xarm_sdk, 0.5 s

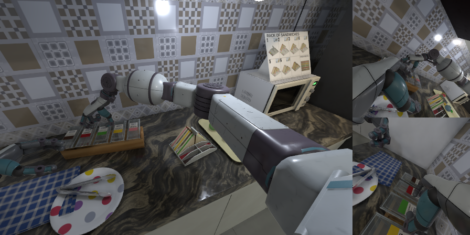R 870 -49 134, -3 2 -100, 37 93 0, 31, tips 24 22 134, 25 92 135, 9 55 81. L 654 105 230, -19 -93 -31, -98 20 0, 82, tips 21 -7 153, 30 -109 155, 5 -109 155. Base. Head -34 35. Camera 175 -51 596, 68 -46 -57, -56 -83 0
right.set_servo_cartesian([870.1, -48.5, 134.2, 179.9, -2.1, 158.2])
right.set_gripper_position(221)
right.move_thumb(24.3, 22.2, 133.7)
right.move_index(24.6, 92.3, 134.9)
right.move_middle(9.1, 54.8, 80.6)
left.set_servo_cartesian([654.2, 105.1, 229.9, 179.9, -72.2, -101.7])
left.set_gripper_position(588)
left.move_thumb(21.5, -6.6, 153.5)
left.move_index(30.1, -109.4, 154.8)
left.move_middle(5.4, -109.3, 154.8)
base.move(0.0, 0.0, 0.0)
head.move(-34.3, 34.8)

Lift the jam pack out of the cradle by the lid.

right.set_servo_cartesian([916.4, 6.0, 144.7, 180.2, -0.5, 158.3])
right.set_gripper_position(208)
right.move_thumb(24.3, 23.6, 133.7)
right.move_index(24.7, 91.6, 134.9)
right.move_middle(8.1, 54.3, 92.7)
left.set_servo_cartesian([654.8, 105.9, 229.9, 179.9, -72.3, -101.6])
left.set_gripper_position(590)
left.move_thumb(21.5, -6.7, 153.5)
left.move_index(30.0, -109.9, 154.8)
left.move_middle(5.4, -109.9, 154.8)
base.move(-0.1, 0.1, 0.0)
